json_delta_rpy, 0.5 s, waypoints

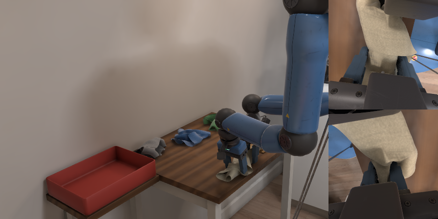R 389 -52 16, 0 0 -100, 100 8 0, 25. L 386 52 21, 1 -30 -95, -100 -4 0, 56. Base. Camera -336 1121 702, 67 -66 -33, -71 -70 -5

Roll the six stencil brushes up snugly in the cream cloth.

{"right": {"position": {"x": 0.0, "y": 0.0, "z": -0.2}, "grip": 0.25}, "left": {"position": {"x": 0.1, "y": 0.0, "z": -0.1}, "rotation": {"roll": -0.1, "pitch": -0.1, "yaw": 0.0}, "grip": 0.53}, "base": {"forward": 0.1, "left": 0.0, "turn_left": 0.0}}
